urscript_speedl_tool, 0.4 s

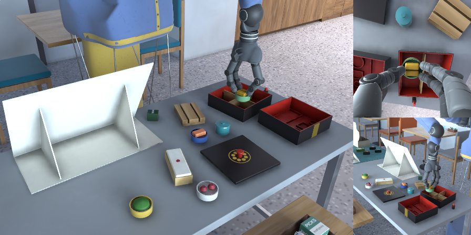R 240 547 1105, 1 100 -1, -68 1 74, 33, tips 0 -27 176, 15 28 178, -15 28 178. Camera 653, 0 52 85, 100 0 0

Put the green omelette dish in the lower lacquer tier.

speedl(in_tool([0.000, 0.001, 0.094, 0.02, -0.01, 0.00]), a=5)
rq_move(224)
set_thumb([0.000, 0.000, 0.000])
set_index([0.000, 0.000, 0.000])
set_middle([0.000, 0.000, 0.000])
